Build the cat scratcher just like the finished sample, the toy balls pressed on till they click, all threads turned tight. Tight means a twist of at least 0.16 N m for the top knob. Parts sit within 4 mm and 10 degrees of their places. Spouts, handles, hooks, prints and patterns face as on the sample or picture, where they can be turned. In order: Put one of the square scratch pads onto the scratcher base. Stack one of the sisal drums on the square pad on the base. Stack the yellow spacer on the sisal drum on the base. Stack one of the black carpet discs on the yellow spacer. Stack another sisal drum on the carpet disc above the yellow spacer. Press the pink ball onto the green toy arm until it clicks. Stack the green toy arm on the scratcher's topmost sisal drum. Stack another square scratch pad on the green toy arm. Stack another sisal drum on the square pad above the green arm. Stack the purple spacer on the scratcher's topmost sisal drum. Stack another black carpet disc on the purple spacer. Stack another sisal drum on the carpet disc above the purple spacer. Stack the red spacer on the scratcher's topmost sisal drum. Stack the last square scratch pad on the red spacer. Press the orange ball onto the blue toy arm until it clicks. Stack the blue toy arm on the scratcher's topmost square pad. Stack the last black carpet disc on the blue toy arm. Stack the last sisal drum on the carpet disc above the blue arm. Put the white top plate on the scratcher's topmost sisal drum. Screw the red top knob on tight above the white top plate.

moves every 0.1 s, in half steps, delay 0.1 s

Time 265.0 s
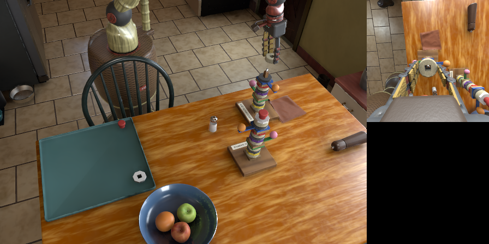C547 R599697531517598505532499405053e494623579

hold
R494496500
R492496500
hold
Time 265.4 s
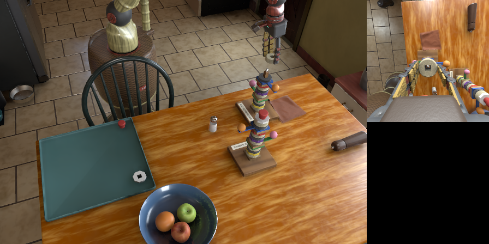C547 R599697531517598505532499405053e494623579

hold
hold
R494506500500498500500
R491518498500496497500
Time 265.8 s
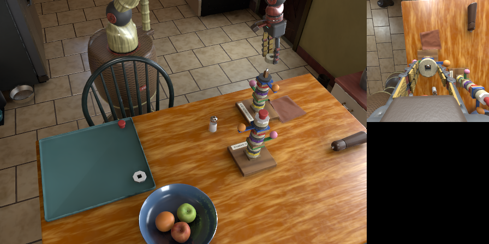C547 R599697531517598505532499405053e494623579

R489532498500494494500
R486538498500494494500
R489540498501496496500
R494538500
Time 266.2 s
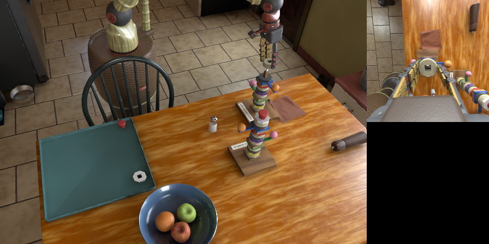C547 R597706530520598506536498407053e492622578

R497532500
R497526500
R496524502
R496530502
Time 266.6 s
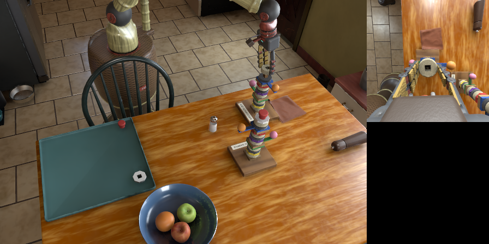C547 R597712530520598506537498407053e492623578

R497532500
R497520500500500500516
hold
R497498500
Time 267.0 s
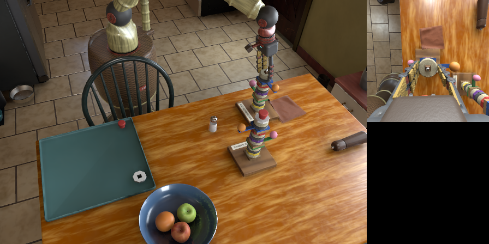C547 R597719530520598506537498407053e493625577

R497498500
hold
hold
hold
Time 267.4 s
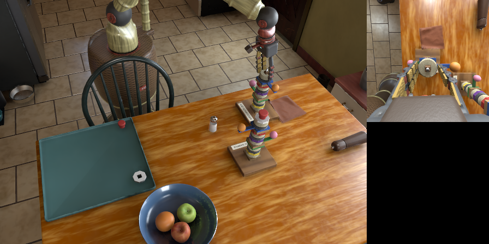C547 R597719530520598506537498407066e494625577

hold
hold
hold
R487488496
R473478492
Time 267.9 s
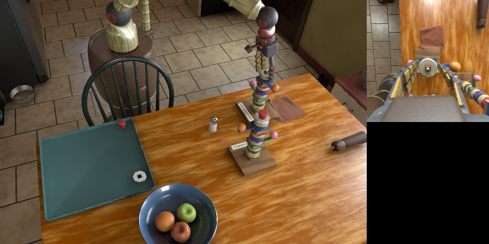C547 R597719530520598506537498407070e493625577

R452460484
R434450475500500500493
R422460462
R412484451
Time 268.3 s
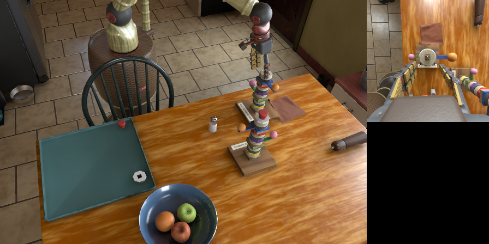C547 R586711526521598506537498407070e483617577

R412510442
R415526439
R416534438499498501500
R415534439
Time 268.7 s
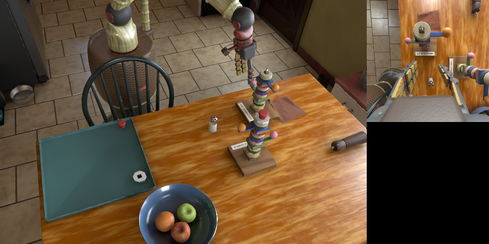C547 R569714514521598506537498407063e477615574

R413532441
R415530439500500503500
R415532439
R416534438
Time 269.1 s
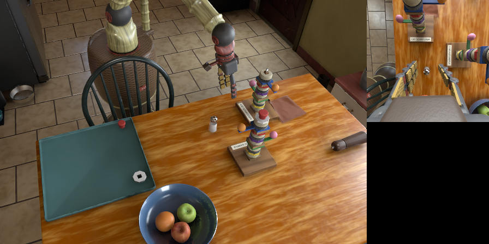C547 R551722501520598506538498407063e470615568

R415534439
R415532439499498501500
R415532439
R415532439
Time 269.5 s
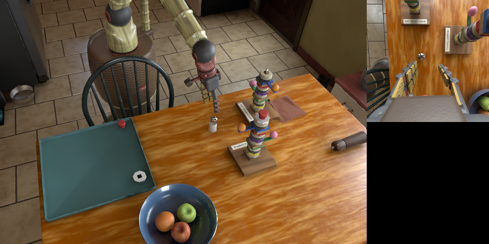C547 R533730487519598507538499408063e464617561

R415532439
R416532438499500501500
R416532438
R416534438500498503500
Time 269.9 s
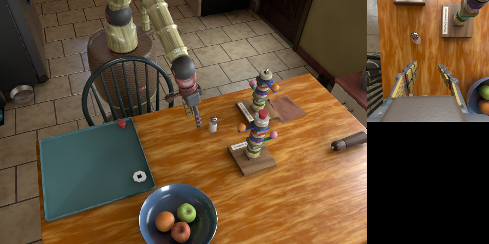C547 R515737473519598507539499408063e457622552

R416534441
R416534441
R418532439
R418530439
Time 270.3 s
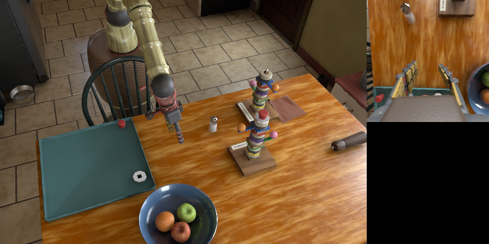C547 R496746459518598508540500408063e451629542

R419532441497500503500
R418534442
R419534441
R420536442
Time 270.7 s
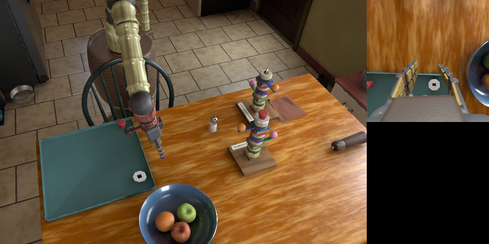C547 R476755444517598507540500408063e441640530

R426538447499498501500
R435534455
R454524467
R472514483
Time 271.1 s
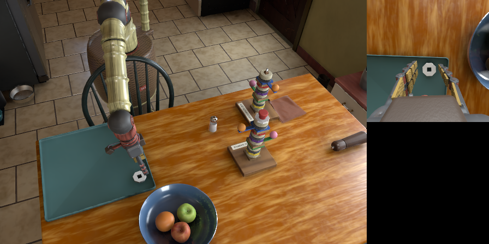C547 R462762433516598508541501409063e436649523

R490502493
hold
hold
hold
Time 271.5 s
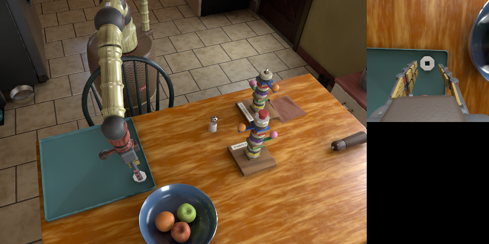C547 R458764430516598507541500409063e434652521

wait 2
R502496504
R503494506
hold
R502496504
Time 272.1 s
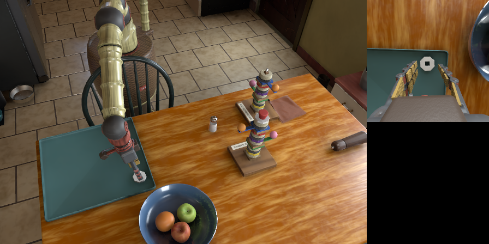C547 R458764431516598507541500409063e434652521

hold
hold
R502506504
R502520507
